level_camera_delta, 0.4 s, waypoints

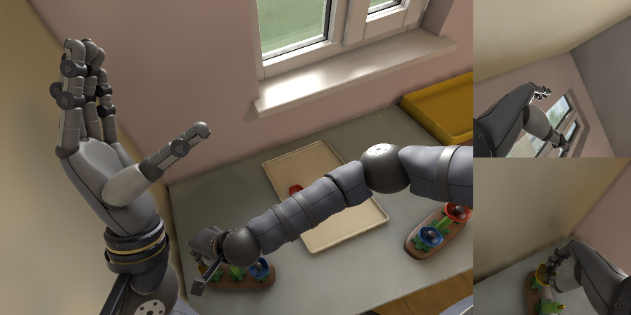R -195 679 201, -18 97 -14, -75 -4 66, 11, tips 15 32 124, 24 59 126, 6 58 125, -10 42 56, -22 42 51. L -106 130 179, 66 -60 45, 75 55 -38, 96, tips 15 12 123, 21 -106 124, 4 -106 125, -13 -107 122, -28 -104 102. Camera 811, -13 78 61, 99 17 0

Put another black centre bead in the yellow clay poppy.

R500508500500500500489t501512497i499494498m500495498r500500500l501500501 L500500500500500500500
